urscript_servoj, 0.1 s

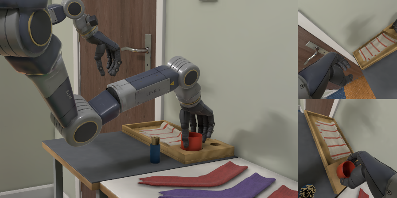R joints -25 48 37 65 -8 -73 -32, 650 -108 51, 0 0 -100, 93 37 0, 51, tips 15 15 124, 22 81 125, 4 81 125, -13 74 122, -28 76 109. L joints 44 77 -65 75 63 -74 12, 633 253 207, 0 0 -100, -97 22 0, 20, tips 15 -29 124, 21 -64 126, 4 -64 126, -13 -65 122, -27 -67 109. Torso joints 520. Base. Camera -304 -987 413, 66 73 -19, 74 -67 1
servoj([-0.4306, 0.8317, 0.6377, 1.1363, -0.1374, -1.2694, -0.5514]) # right
rq_move(118) # right
set_thumb([0.015, 0.015, 0.124]) # right
set_index([0.022, 0.081, 0.125]) # right
set_middle([0.004, 0.081, 0.125]) # right
set_ring([-0.013, 0.074, 0.122]) # right
set_little([-0.028, 0.076, 0.109]) # right
servoj([0.7697, 1.3524, -1.1347, 1.3110, 1.0964, -1.2846, 0.2021]) # left
rq_move(201) # left
set_thumb([0.015, -0.029, 0.124]) # left
set_index([0.021, -0.064, 0.126]) # left
set_middle([0.004, -0.064, 0.126]) # left
set_ring([-0.013, -0.065, 0.122]) # left
set_little([-0.027, -0.067, 0.109]) # left
set_torso([0.520])
set_base([0.000, 0.000, 0.0000])

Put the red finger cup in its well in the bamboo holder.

servoj([-0.4311, 0.8327, 0.6373, 1.1370, -0.1390, -1.2721, -0.5501]) # right
rq_move(154) # right
set_thumb([0.014, 0.015, 0.124]) # right
set_index([0.022, 0.080, 0.125]) # right
set_middle([0.004, 0.080, 0.125]) # right
set_middle([0.004, -0.063, 0.126]) # left
set_little([-0.028, -0.066, 0.109]) # left
set_base([0.000, 0.000, -0.0003])
